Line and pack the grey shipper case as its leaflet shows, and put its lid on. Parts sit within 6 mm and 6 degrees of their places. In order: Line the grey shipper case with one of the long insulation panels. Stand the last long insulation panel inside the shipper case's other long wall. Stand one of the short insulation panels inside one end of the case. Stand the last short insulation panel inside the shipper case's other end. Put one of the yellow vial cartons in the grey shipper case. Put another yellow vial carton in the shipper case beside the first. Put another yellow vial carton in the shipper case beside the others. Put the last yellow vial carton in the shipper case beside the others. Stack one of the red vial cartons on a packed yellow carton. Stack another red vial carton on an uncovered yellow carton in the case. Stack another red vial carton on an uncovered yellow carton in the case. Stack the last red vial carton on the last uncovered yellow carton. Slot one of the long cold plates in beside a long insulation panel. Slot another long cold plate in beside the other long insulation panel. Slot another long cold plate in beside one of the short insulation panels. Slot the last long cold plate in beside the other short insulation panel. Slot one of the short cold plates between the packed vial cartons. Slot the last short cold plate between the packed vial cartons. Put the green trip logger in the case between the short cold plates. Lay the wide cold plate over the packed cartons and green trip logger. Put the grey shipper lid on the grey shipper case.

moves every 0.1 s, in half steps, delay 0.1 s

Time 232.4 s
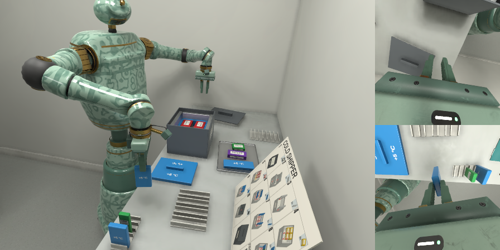C526 R466616411500600500511500401015e398538408 L525605578499600500403499523021e493561642

R534444597501472501500
R537444597501472501500
R536446596500470500500
R536450598501470499500
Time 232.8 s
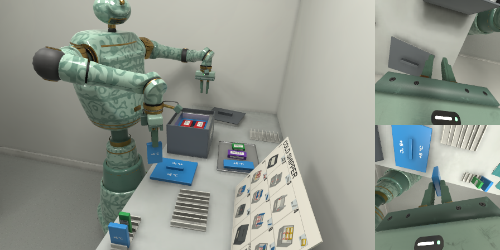C526 R473605431499600500531500405015e407532411 L525605578499600500403499523021e493561642

R536452598501470499500e558466529
R536458601501470501500e566466536
R537462600500470500500e569470541
R537468603500470500500e567472546
